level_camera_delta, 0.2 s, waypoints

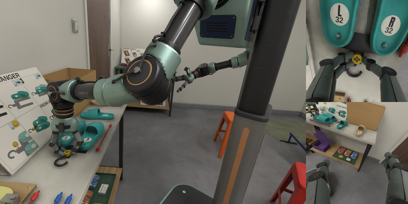R 165 287 1156, -85 49 -19, -33 -20 92, 126, tips 0 -75 146, 12 74 147, -12 74 147. L -290 412 542, -4 100 0, 99 4 10, 16, tips 0 19 145, 12 -15 146, -12 -13 145. Base. Camera 430, 2 34 94, 100 -7 0

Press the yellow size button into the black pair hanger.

R499500500500500500500i500500500m500500500 L500499500500500500485t500485494i500511496m500510497 B500500500
